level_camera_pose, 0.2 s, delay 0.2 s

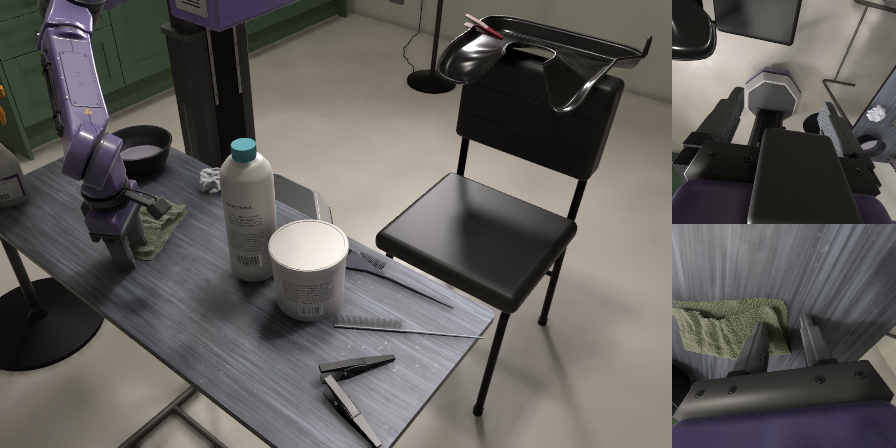R -335 673 770, 2 99 17, -15 17 -97, 40. L 149 385 1206, 0 100 0, -62 0 -78, 94. Camera 1430, 0 62 78, 100 -1 0
R416668443502599517485517403040 L537596551500600500438500422094

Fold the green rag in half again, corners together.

R416668443502599517485517403023
